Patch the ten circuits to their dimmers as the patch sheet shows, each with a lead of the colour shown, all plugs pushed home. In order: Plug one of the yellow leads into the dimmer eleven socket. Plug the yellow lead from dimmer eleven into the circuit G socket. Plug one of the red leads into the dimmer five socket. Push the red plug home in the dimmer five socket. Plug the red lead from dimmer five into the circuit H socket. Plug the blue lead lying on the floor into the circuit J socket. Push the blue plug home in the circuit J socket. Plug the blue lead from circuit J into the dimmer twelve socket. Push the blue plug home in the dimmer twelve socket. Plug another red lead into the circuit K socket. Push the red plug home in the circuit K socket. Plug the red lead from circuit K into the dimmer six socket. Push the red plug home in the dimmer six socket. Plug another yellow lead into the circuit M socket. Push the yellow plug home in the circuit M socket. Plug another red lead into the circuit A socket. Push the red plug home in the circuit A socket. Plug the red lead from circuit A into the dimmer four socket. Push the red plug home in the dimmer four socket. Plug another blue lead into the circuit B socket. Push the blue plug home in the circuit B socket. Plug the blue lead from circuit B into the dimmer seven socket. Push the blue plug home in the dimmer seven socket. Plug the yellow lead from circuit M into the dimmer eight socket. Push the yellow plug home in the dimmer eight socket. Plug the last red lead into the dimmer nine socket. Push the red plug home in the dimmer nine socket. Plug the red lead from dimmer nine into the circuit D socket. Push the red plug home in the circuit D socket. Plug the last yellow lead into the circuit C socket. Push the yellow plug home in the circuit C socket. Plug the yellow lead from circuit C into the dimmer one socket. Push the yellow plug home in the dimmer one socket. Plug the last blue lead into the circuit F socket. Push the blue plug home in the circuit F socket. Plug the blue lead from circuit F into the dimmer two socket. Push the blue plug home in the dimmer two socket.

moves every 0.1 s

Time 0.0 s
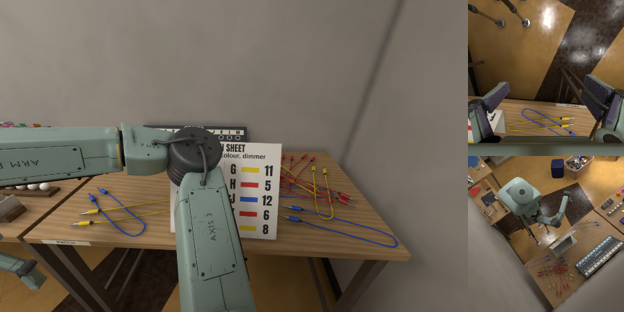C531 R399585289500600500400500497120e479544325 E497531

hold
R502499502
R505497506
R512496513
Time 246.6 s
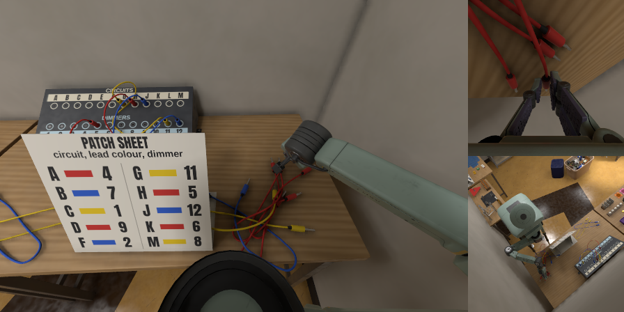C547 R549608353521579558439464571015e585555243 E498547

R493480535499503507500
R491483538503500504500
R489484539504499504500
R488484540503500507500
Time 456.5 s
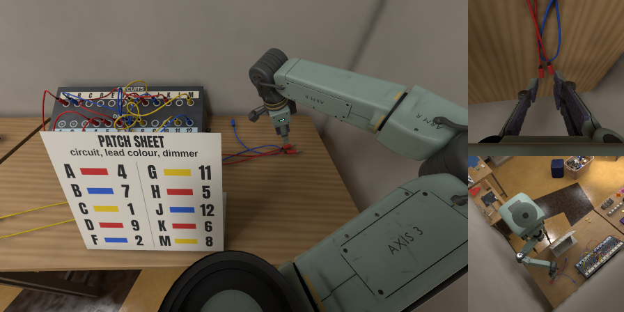C547 R542597366537591519493483598028e573540282 E498547

R503514500
R502508500
R501504500
hold
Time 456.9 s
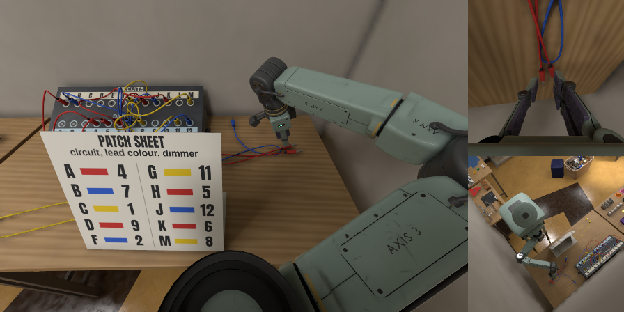C547 R542600366537591519493483598028e574541282 E498547

hold
hold
R504503501501500498497
R508506502503500496500
R509508502505500493500e506510498
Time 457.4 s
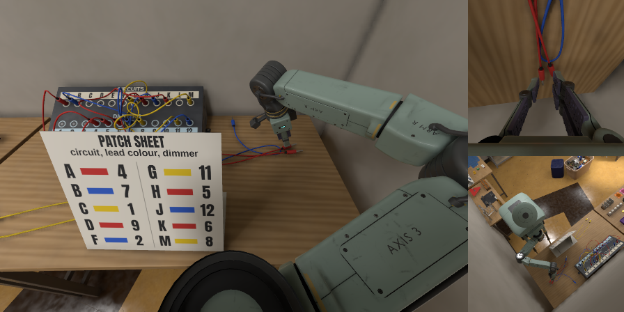C547 R544601367540589521492481598025e574541282 E498547

R509508501507500490500e507516500
R507509501508499489500e504509500
R506509500508500490500
R506512498507500491500
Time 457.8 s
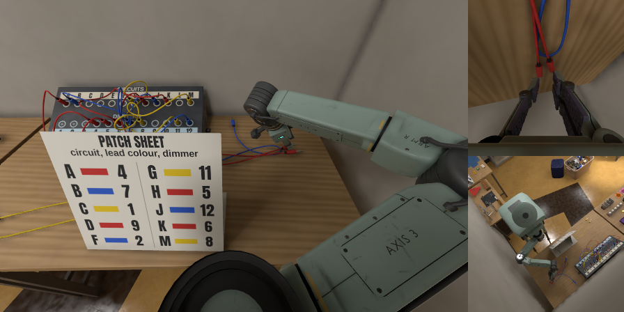C547 R547605367551581529488473596025e576546282 E498547

R506516497505500494500
R504517496502500497500
R502516495
R501513495
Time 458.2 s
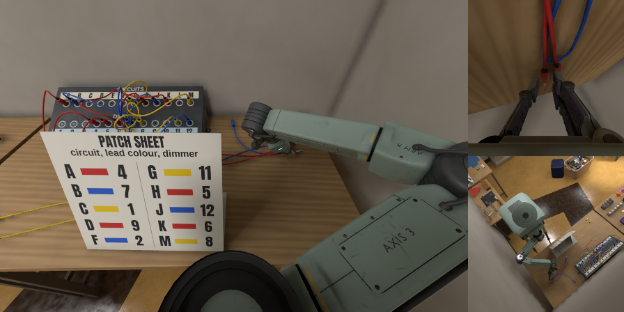C547 R549612365557575534486468594025e576548282 E498547

R500510496
R500507498
R500504499500500500475
R499504501
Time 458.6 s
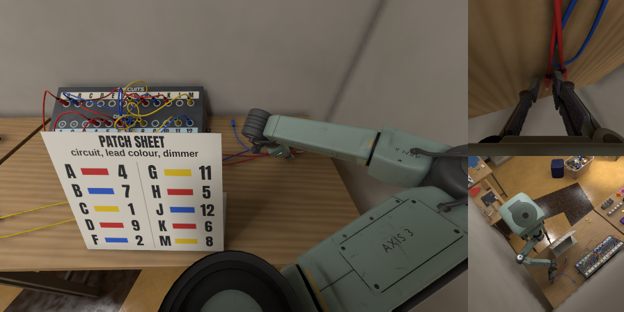C547 R550615364558574534486468594024e577549282 E498547

R499503503
hold
hold
R500501501
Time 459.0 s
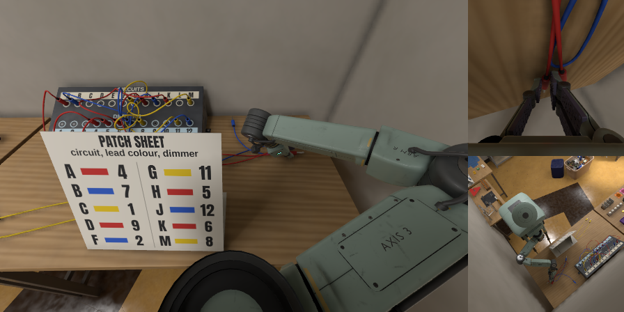C547 R549615365558574534486468594015e577549282 E498547

hold
hold
hold
R500496500500500500500
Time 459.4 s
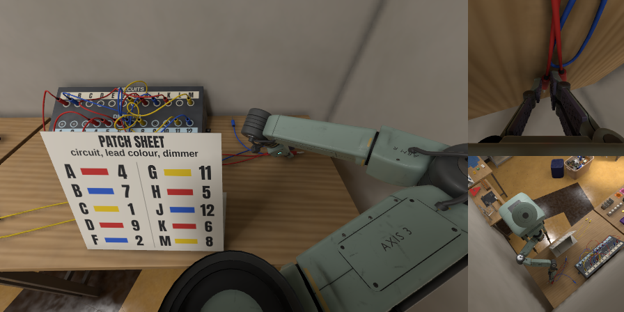C547 R549615365557575534486468594015e577549282 E498547

R499490500501500498500
R499478501504500497500
R498467501506500497500
R498457500510500498500e500486486
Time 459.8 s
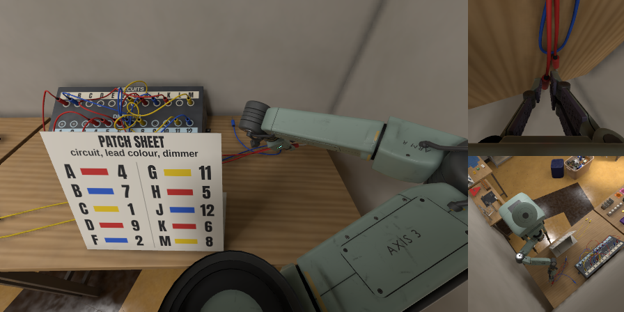C547 R548604365560570539485462591015e576544280 E498547

R497450501514500500500e502490482
R495447501516500503500e509505481
R495446501518500506500e511510479
R497449501519499507500e510507476
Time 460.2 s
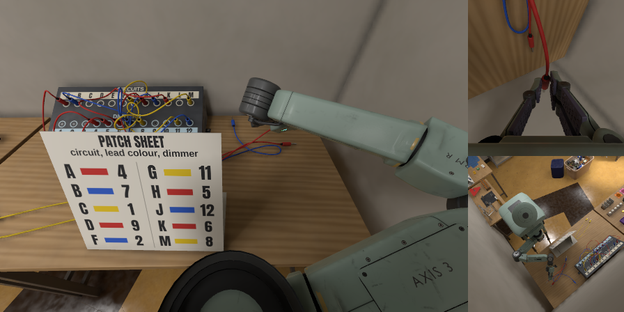C547 R546580365556561556488439579015e578544271 E498547

R496449502520498507500e509505476
R496449501520497506500e507506478
R496447501521497506500
R497448501520497504500
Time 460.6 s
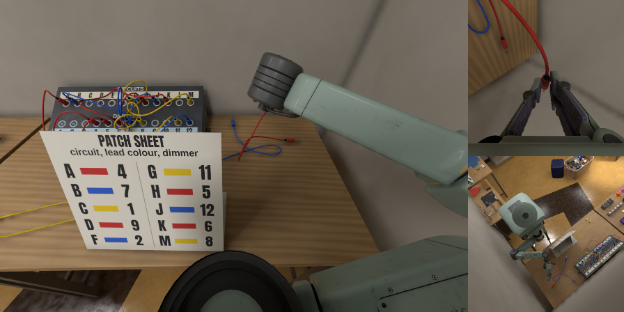C547 R545560366549548572491420560015e581546262 E498547

R497446501520498503500
R498446501520498501500
R498446501519498500500
R498445500518498499500
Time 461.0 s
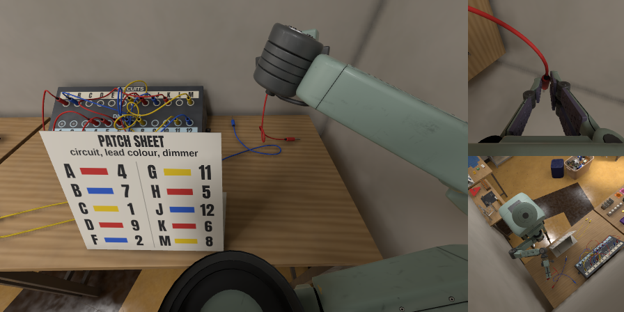C547 R544533366545523586491405530015e582546258 E498547

R498444500518498498500
R499445500518497498500
R499444500518495497500
R500445499516494496500
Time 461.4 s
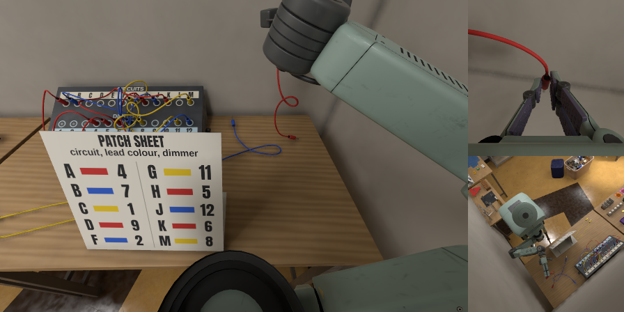C547 R543508366541498591486401504015e582546257 E498547

R500444499516493496500
R500443499515492496500
R500444499514491495500
R500445499513491495500
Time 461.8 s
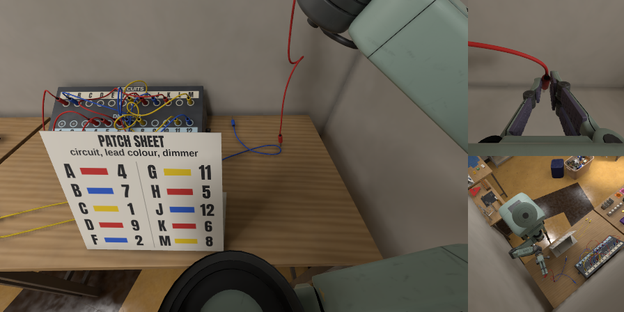C547 R543486365530478593481403484015e582547257 E498547

R501445499512490495500
R501444499511488495500
R502444499511487495500
R502447499509488496500
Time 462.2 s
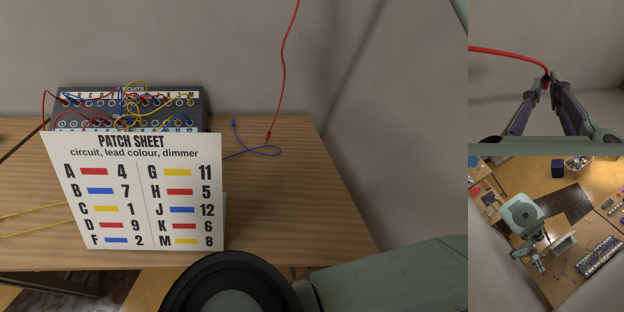C547 R543462365512462592478409465015e582546260 E498547

R502452499507489497500
R501460498505491498500
R501469498504493499500e495486499
R501479500502495499500e496489499
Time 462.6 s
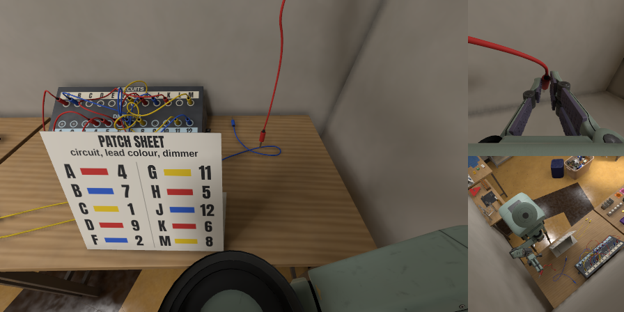C547 R544444364498454589481413455015e579540261 E498547

R501487500501497499500e497494500
R501493500e498497500
R501497500e500500500
R500499500
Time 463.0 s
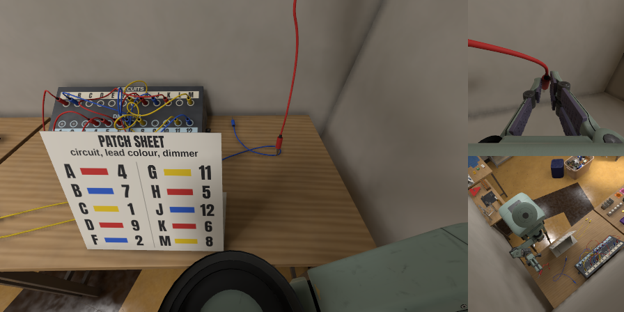C547 R545440364496453588481414453015e578538261 E498547

hold
hold
hold
hold
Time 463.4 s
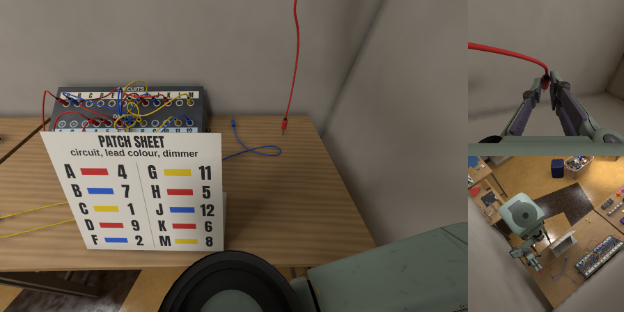C547 R544440364496453588481413454015e578538262 E498547

hold
hold
hold
hold
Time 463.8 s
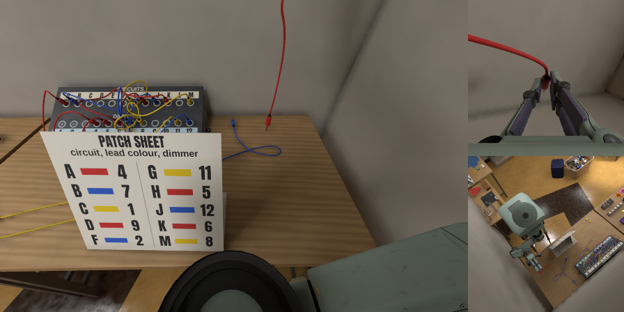C547 R544440364496453588481413454015e578538262 E498547

hold
hold
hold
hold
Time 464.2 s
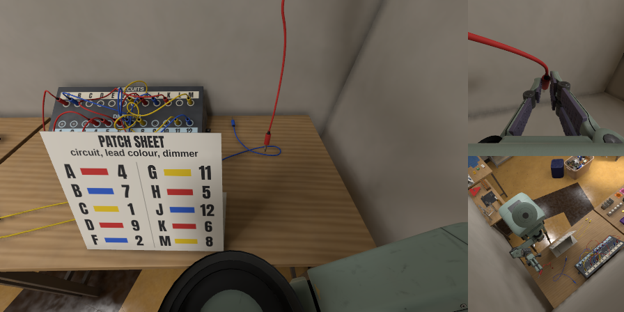C547 R544440364496453588481413454015e578538262 E498547

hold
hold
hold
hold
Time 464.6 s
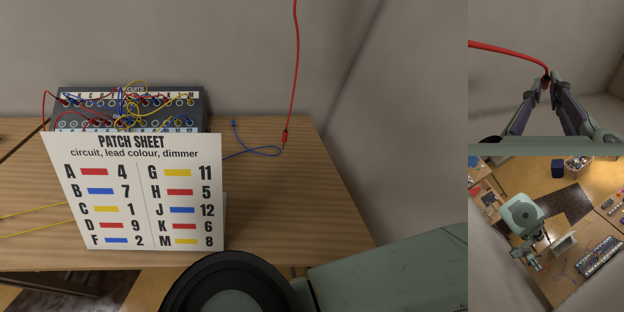C547 R544440364496454588481413454015e578538262 E498547

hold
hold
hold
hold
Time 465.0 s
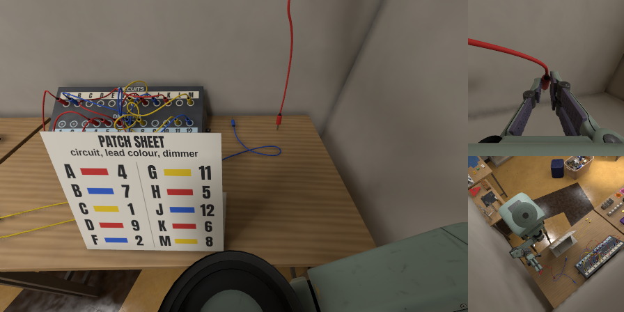C547 R544440364496453588481413454015e578538262 E498547

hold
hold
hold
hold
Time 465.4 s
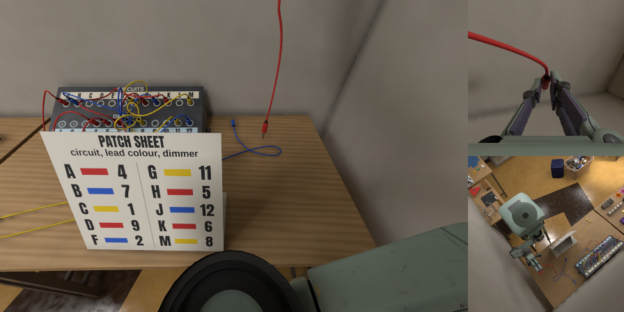C547 R544440364496453588481413454015e578538262 E498547

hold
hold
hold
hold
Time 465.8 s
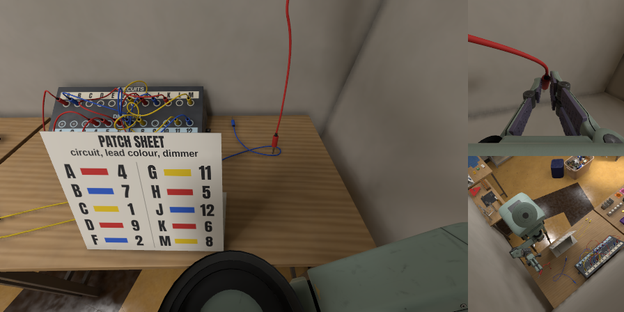C547 R544440364496453588481413454015e578538262 E498547

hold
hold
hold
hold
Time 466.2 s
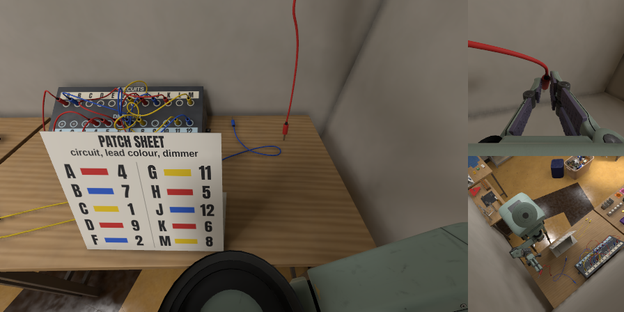C547 R544440364496453588481413454015e578538262 E498547

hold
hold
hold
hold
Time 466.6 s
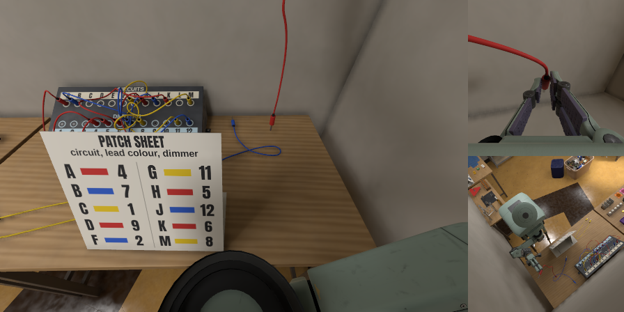C547 R544440364496453588481413454015e578538262 E498547

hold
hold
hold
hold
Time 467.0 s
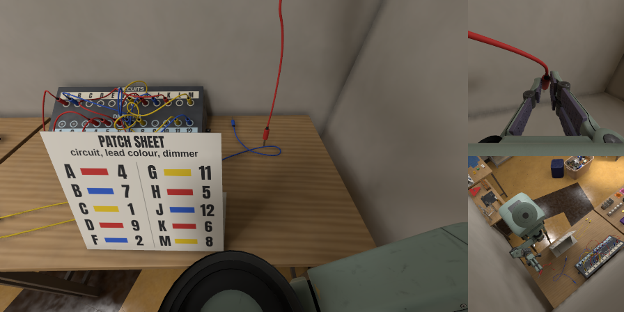C547 R544440364496453588481413454015e578538262 E498547

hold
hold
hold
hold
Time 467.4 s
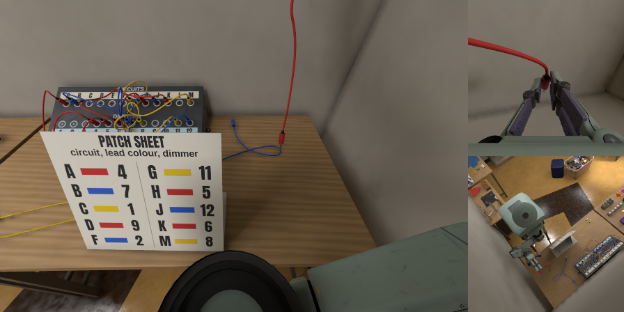C547 R544440364496453588481413454015e578538262 E498547

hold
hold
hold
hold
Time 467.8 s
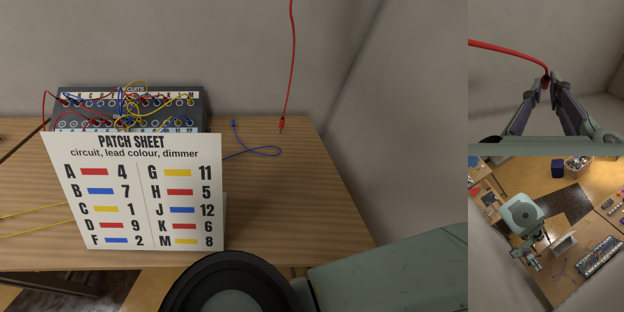C547 R544440364496453588481413454015e578538262 E498547

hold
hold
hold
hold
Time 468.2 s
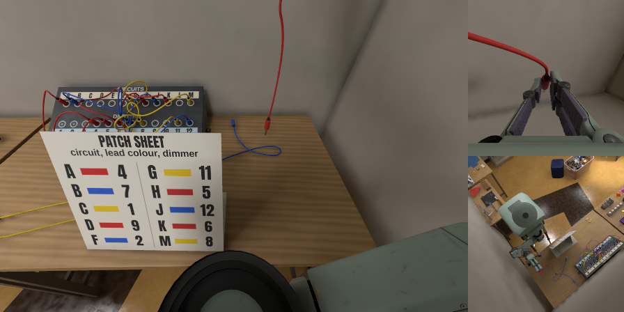C547 R544440364496453588481413454015e578538262 E498547

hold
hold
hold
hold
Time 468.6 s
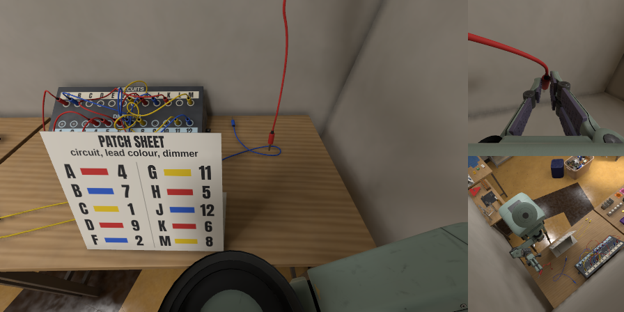C547 R544440364496453588481413454015e578538262 E498547

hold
R502503497500500501500
R505508492499500501500
R510516486497499501500
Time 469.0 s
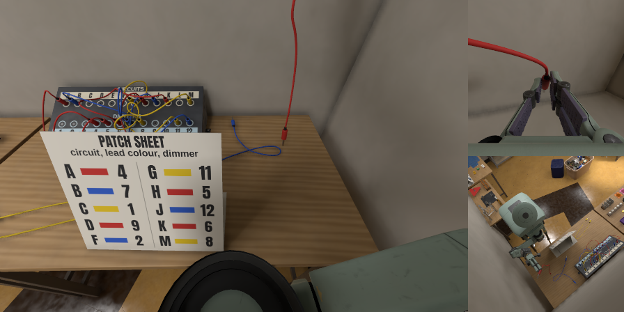C547 R546442362496454589482413454015e579540260 E498547

R511526482495499501500
R510539480492497500500
R505550481488495499500
R497555485485494497500
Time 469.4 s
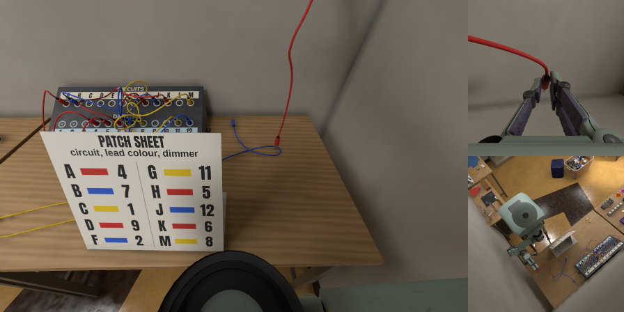C547 R549458354493464593484408464015e583549247 E498547

R490558489482494494500
R483555493481495493500
R478555496480495494500
R473553499480495495500
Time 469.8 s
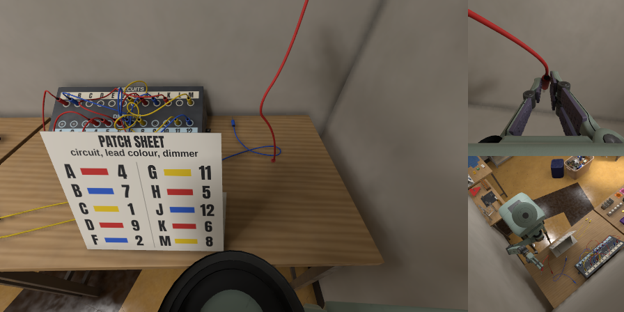C547 R541486350482495598478403491015e584555238 E498547

R470551500479495496500
R466549502479495498500
R464545503480494500500
R460543505481492501500
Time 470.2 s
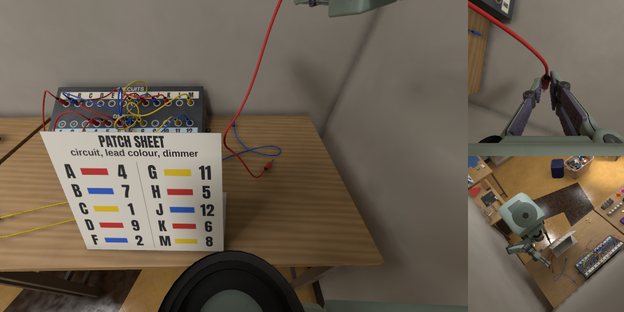C547 R526507351474525593476405518015e584551239 E498547

R458540505482490502500
R455539506482489504500
R455535506484490505500
R452532507485489506500e496492531
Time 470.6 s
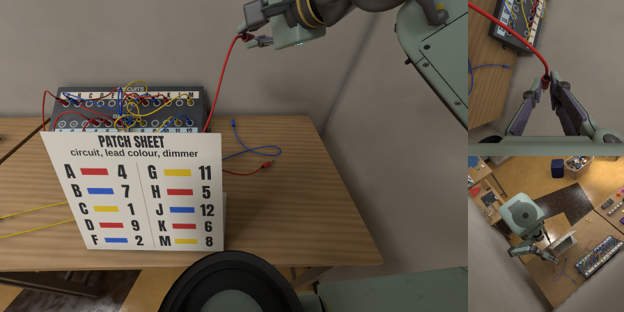C547 R506523354458545579477411539015e583548250 E498547

R451529507486489507500
R448527507486489509500
R446525507486490511500
R447521508486492512500
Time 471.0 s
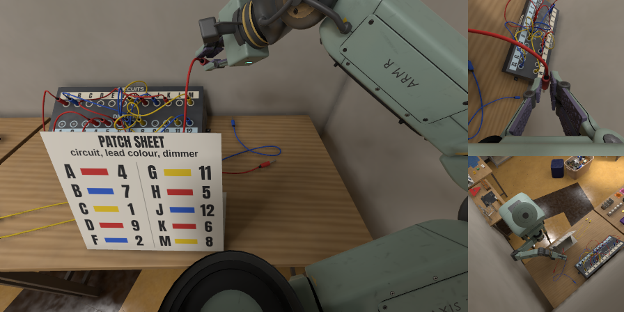C547 R486534357442552562481417552015e580546267 E498547

R446519508487494514500
R447516508487496515500
R446515508486498516500e485497533
R445515508486499516500
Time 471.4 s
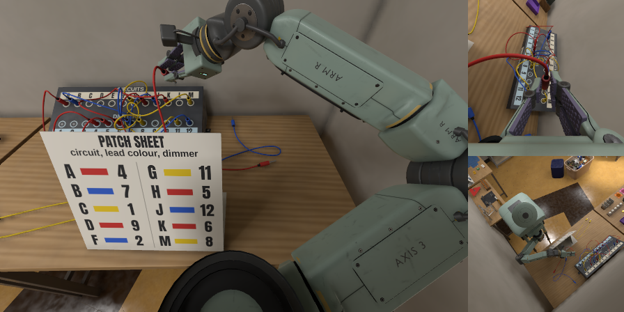C547 R462542361427549547494427568015e575545283 E498547

R445515508486500515500
R446519510487500513500
R448524511489500510500
R458531513491500504500
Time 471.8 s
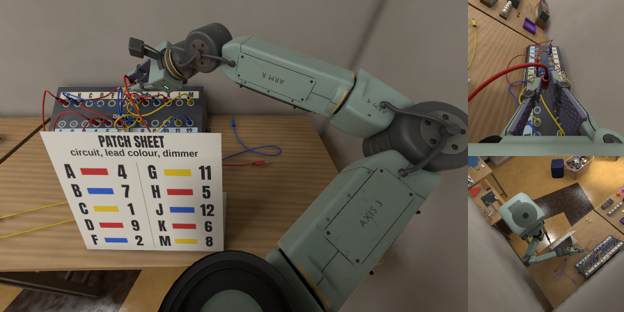C547 R435553366417543536506443582015e565544299 E498547

R470537515494500499500
R483536514496500497500
R493530512497501497500
R499521508498501497500
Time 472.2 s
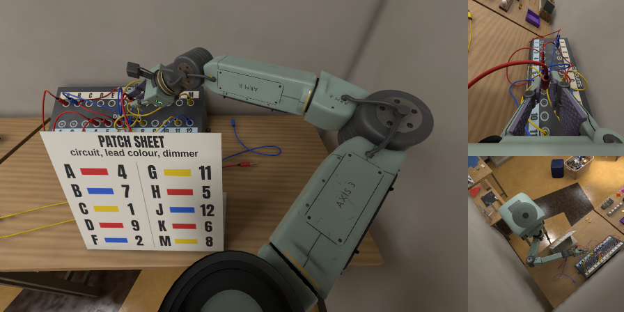C547 R429567372419549533505449586015e557544308 E498547

R500513505498501498500
R500508503
R501503502500500499500
R501501501
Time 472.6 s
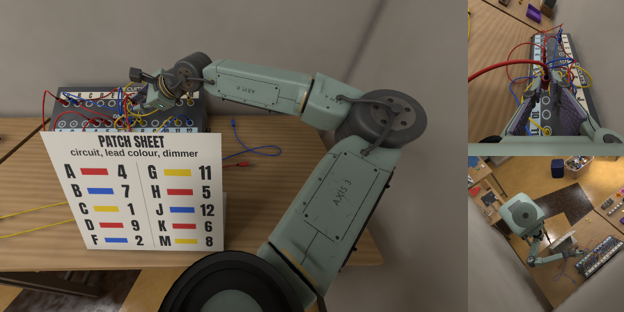C547 R429570373420551533504450586015e556545309 E498547

hold
hold
hold
hold
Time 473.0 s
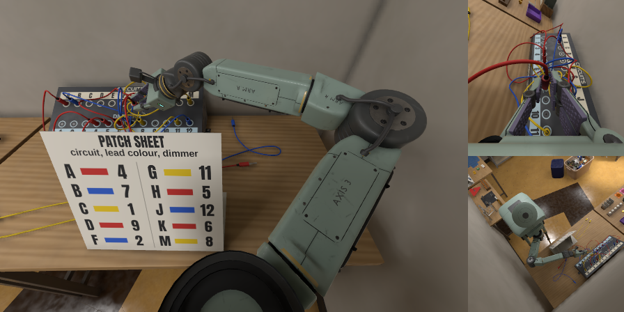C547 R429570373420551533504450586015e556545309 E498547

hold
hold
R500502499501500500500
R499505499502500501500
R499508501503500501500
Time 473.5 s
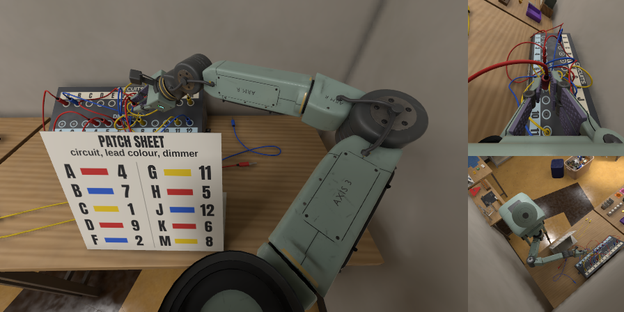C547 R429571373420550533504449586015e557545309 E498547

R500511503503500500500
R500515506503500500500
R499519509503500501500
R499519511
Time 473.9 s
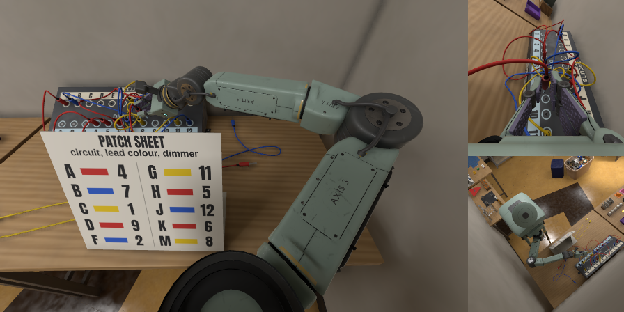C547 R428576375420548536504445583015e557547310 E498547

R500519512
R500517511
R500514510
R500510509
